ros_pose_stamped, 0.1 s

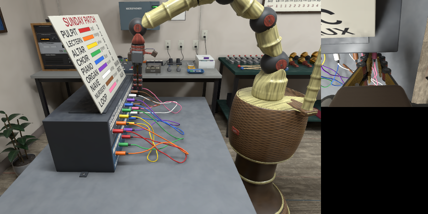R 709 -158 154, 5 -2 -100, -31 -95 1, 12. Base. Camera 897 822 494, -27 -87 -42, -95 30 -1
pose: {position: {x: 0.7095, y: -0.1584, z: 0.1535}, orientation: {x: 0.987, y: -0.159, z: 0.025, w: 0.008}}
gripper: {position: 0.0123}
base: {forward: 0.0000, left: 0.0000, turn_left: 0.000}

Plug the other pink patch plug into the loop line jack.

pose: {position: {x: 0.7184, y: -0.1618, z: 0.1549}, orientation: {x: 0.986, y: -0.160, z: 0.042, w: 0.009}}
gripper: {position: 0.0000}
base: {forward: -0.0001, left: 0.0000, turn_left: 0.000}
